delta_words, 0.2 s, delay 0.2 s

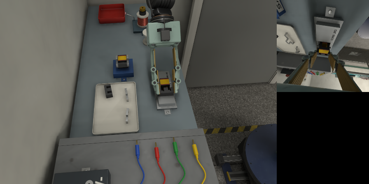R 92 632 515, 5 67 -74, 100 0 7, 54. Base. Camera 696, -2 79 62, 100 2 0

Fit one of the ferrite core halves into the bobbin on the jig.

R left 1 down 2 away 5 close 7 B500500500
